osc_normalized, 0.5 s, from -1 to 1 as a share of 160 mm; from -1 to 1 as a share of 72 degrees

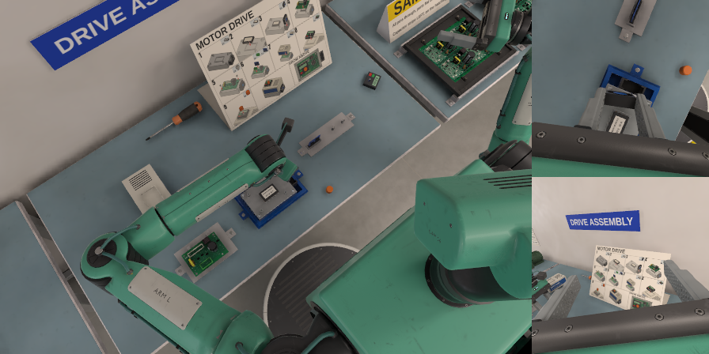R 408 -473 416, 84 54 -7, 54 -84 5, 110. L 442 -42 120, 8 -33 -94, -97 -23 0, 39. Base. Camera 174 228 1064, 27 -22 -94, -62 -79 1

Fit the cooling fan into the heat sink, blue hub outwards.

[0.000, 0.000, 0.000, 0.000, 0.000, 0.000, -1.00, -0.126, -0.108, -0.171, 0.000, -0.003, -0.169, 0.53, 0.000, 0.000, 0.000]
